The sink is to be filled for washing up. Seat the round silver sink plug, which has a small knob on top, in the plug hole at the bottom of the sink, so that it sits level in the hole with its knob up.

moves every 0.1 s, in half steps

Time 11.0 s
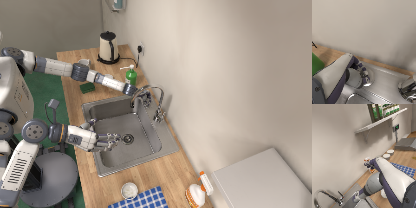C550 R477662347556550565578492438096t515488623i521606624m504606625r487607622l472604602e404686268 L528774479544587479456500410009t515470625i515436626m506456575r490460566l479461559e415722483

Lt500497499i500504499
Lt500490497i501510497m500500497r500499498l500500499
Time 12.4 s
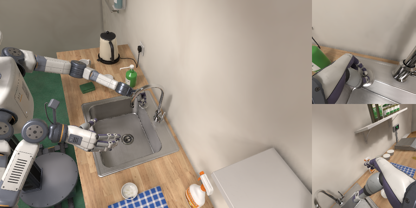C550 R477662348556550565578492438096t515488623i521606624m504606625r487607622l472604602e404686268 L517768470542587476449501414007t515469624i515438625m507456563r490459557l478459552e407726494

L436526436500534502500t502485495i503515495r499499499
L447542434500536502500t502483494i503516494r499499499
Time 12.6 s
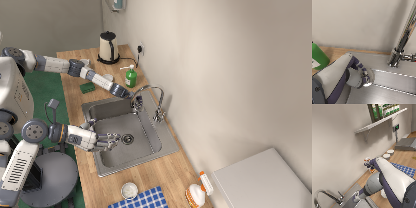C550 R477662348556550565578492438096t515488623i521606624m504606625r487607622l472604602e404686268 L511770465539588472442500419007t515468624i516439625m507455563r490459557l478458551e403728498

L457552433498536500500t501486496i502514495r500499499
L471562433498534500500t501492498i500509497m500500499r500499499
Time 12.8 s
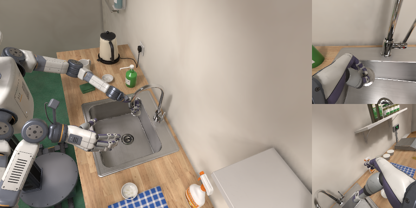C550 R477662348556550565578492438096t515488623i521606624m504606625r487607622l472604602e404686268 L506774458535588468432500427006t515468624i517439625m507455563r490458556l478458551e400731499

L483570433500532500500e496520483
L497572435500526500500e508518469
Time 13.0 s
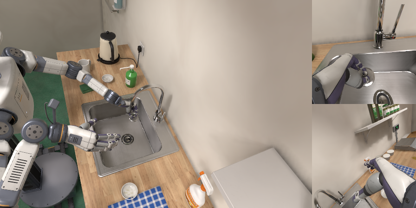C550 R477662348556550565578492438096t515488623i521606624m504606625r487607622l472604602e404686268 L503783450530588463422500437007t515469624i515438625m507455562r490457556l478458551e399734498

L508566443500520500500t501490497e514516460
L513556451500512500500t501488497i502511497
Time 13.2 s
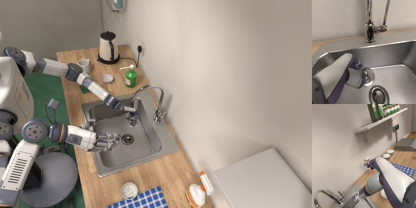C550 R477662348556550565578492438096t515488623i521606624m504606625r487607622l472604602e404686268 L503790443527588460418500443007t515469624i515438625m507455562r490457556l478458551e401735494

L515540462500506500500t501486496i502513496
L512526475t502484495i503515495
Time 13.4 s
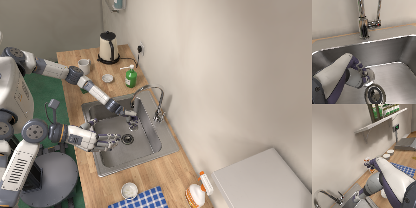C550 R477662347556551565578492438096t515488623i521606624m504606625r487607622l472604602e403686268 L504794440526588460416500445007t515468624i516438625m507455562r490457556l478458551e402737489

L506512489t501487496i502514495
Lt501492498i501509497
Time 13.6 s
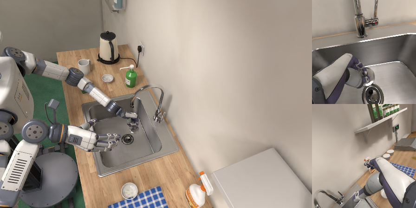C550 R477662347556550565578492438096t515488623i521606624m504606625r487607622l472604602e403686268 L506796438526588460416500446006t515468624i516438625m507455562r490457556l478458551e403737487

L500498500
hold
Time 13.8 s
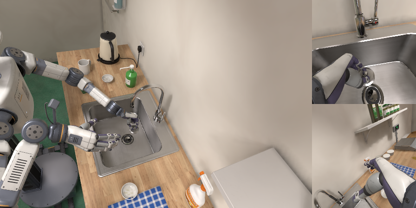C550 R477662348556550565578492438096t515488623i521606624m504606625r487607622l472604602e403686268 L506796438526588460416500446007t515468624i515438625m507455562r490457556l478458551e403737487

hold
hold
L491512493
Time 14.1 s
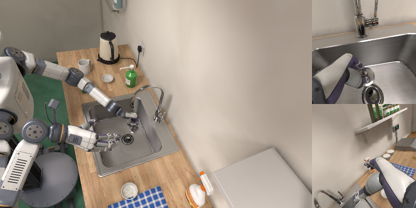C550 R477662347556550565578492438096t515488623i521606624m504606625r487607622l472604602e403686268 L506796438526588460416500446007t515468624i515438625m507455562r490457556l478458551e403737487

L478526483
L467542473
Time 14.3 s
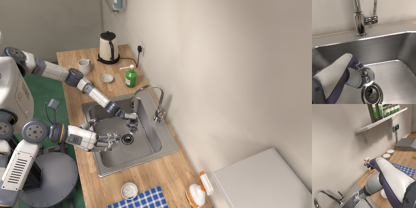C550 R477662348556550565578492438096t515488623i521606624m504606625r487607622l472604602e403686268 L504798436526588460416500446007t515468624i515438625m507455562r490457556l478458551e402739486

L467548473
L469556475e484526482
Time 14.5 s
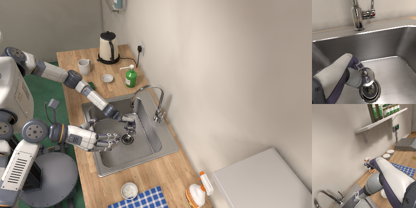C550 R477662348556550565578492438096t515488623i521606624m504606625r487607622l472604602e403686268 L500803433526588460416500446007t515468624i515438625m507455562r490457556l478458551e400742485

L475558480e487522480
L480556485e489520478
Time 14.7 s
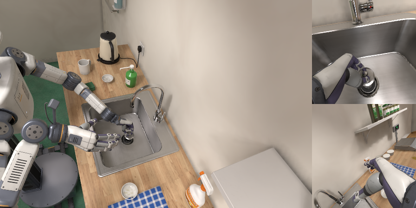C550 R477662347556550565578492438096t515488623i521606624m504606625r487607622l472604602e403686268 L498809431526588460416500446007t515468624i515438625m507455562r490457556l478458551e398744483

L486552488
L493538493
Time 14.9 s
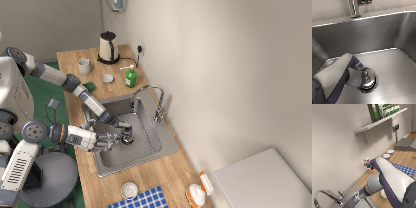C550 R477662348556550565578492438096t515488623i521606624m504606625r487607622l472604602e403686268 L496813430526588459416500446007t515468624i515438625m507455562r490457556l478458551e397746480

L494530497
L498518500
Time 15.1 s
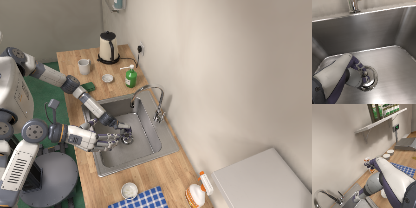C550 R477662347556550565578492438096t515488623i521606624m504606625r487607622l472604602e403686268 L496817429526588459416500446007t516468624i515439625m507455562r490457556l478458551e397747479

L498514500
L500510502t500490497i502510497
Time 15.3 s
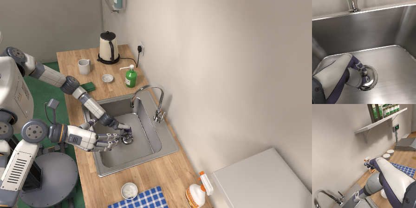C550 R477662347556550565578492438096t515488623i521606624m504606625r487607622l472604602e403686267 L496818429526587459416500446006t516468624i515439625m507455562r490457556l478458551e397748478

L500510502t500488496i502512496m500500501
Lt500486495i502514495
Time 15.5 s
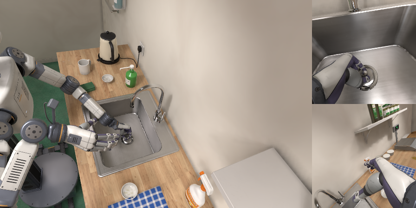C550 R476662348556550565578492438096t515488623i521606624m504606625r487607622l472604602e403686267 L496818429526587459416500446006t517468624i516439625m507455563r490457556l478458551e397748478

Lt499484495i502516495
Lt500483494i503518494
Lt500491497i502509497
Lt501500500i500499500
L500506500t500502500i500497500
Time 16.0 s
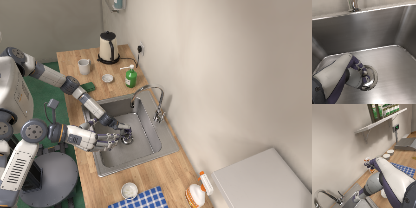C550 R476662348556550565578492438096t515488623i521606624m504606625r487607622l472604602e403686267 L496818429527587459416500446006t517468624i516439625m507455563r490457556l478458551e397748478

Lt499504500i499495500
L500504502t499512500i499488500m500500502r500501502l500501501
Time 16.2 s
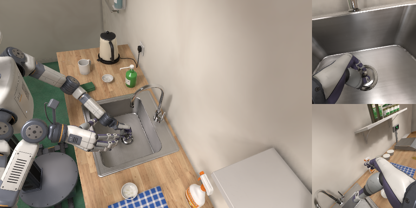C550 R477662347556550565578492438096t515488623i521606624m504606625r487607622l472604602e403686267 L496818429526587459416500446008t517469623i516437624m507455563r490457556l478458551e397748478

L500498502t498527500i499473500m500501505r500502506l501503503
L498492502t498539499i500461499m500500506r500501504l501502505
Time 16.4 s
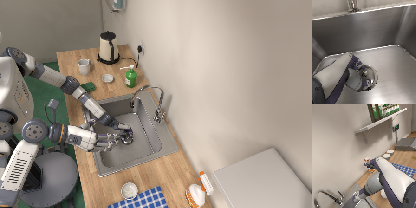C550 R477662347556550565578492438096t515488623i521606624m504606625r487607622l472604602e403686267 L496818429526588460416500446034t516486624i515419625m507456567r490459559l478460553e397748478

L500484502t498536497i501464497m499500506r500501503
L500470502t499511499i500489499m499500506r500501505l500500502
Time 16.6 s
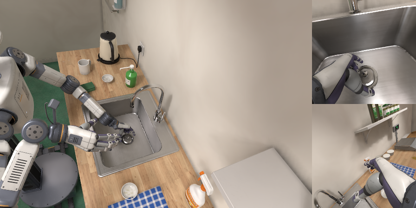C550 R477662348556550565578492438096t515488623i521606624m504606625r487607622l472604602e403686268 L495816430526588460416500446069t515510623i516395623m506456570r490459561l479461555e396748479

L499456504t500495501i500506501m500501504l500500503
L499436510t500491502i499510502m500501503r500500504e504478541
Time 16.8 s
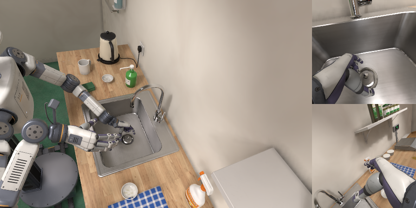C550 R477662348556550565578492438096t515488623i521606624m504606625r487607622l472604602e403686268 L495813430526588460416500446063t515506623i515400624m506456573r490460564l478461556e396747481

L497416518e505470553
L496402526l500500502e502466559
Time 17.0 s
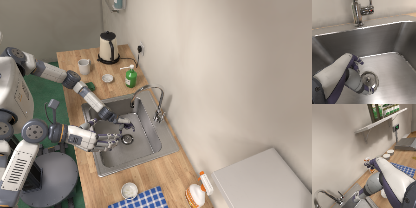C550 R477662347556550565578492438096t515488623i521606624m504606625r487607622l472604602e403686268 L495802432527588460416500445056t515502624i515405625m506457574r490460566l478461558e397744487

L494400531t500499500i500501500e498464560
L492402539e496462560
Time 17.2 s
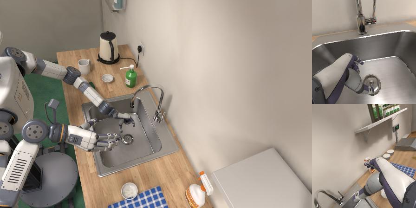C550 R477662348556550565578492438096t515488623i521606624m504606625r487607622l472604602e403686268 L494792435527588460416500445055t515501624i515406625m506457574r490460566l478461559e397740493

L490406545e494460560
L489408551l501500500e490458559
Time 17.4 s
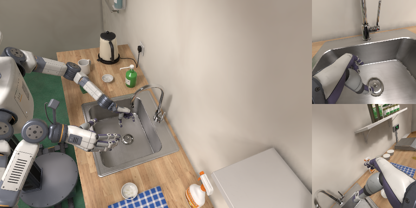C550 R477662347556550565578492438096t515488623i521606624m504606625r487607622l472604602e404686268 L493782440526588460416500445055t515501624i515406625m506457574r490460566l478461559e396736499

L488410557e485456561
L488420555
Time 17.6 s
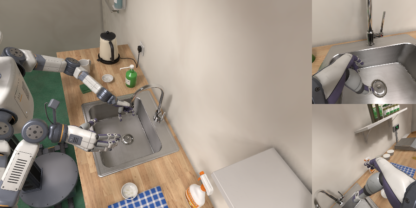C550 R477662348556550565578492438096t515488623i521606624m504606625r487607622l472604602e403686267 L492773446527588460416500445055t515501624i515406625m506457574r490460566l479461559e395732505

L491430551
L493452535
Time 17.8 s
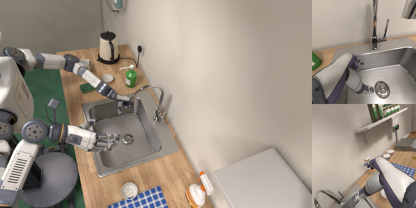C550 R477662348556550565578492438096t515488623i521606624m504606625r487607622l472604602e403686268 L491768450527588460416500445055t515501624i515406625m506457574r490460566l479461559e393728509

L497476518
hold
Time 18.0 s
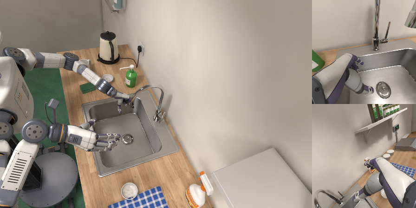C550 R477662348556550565578492438096t515488623i521606624m504606625r487607622l472604602e404686268 L491765452526588460416500446055t515501624i515406625m506457574r490460566l479461559e392727511

hold
hold
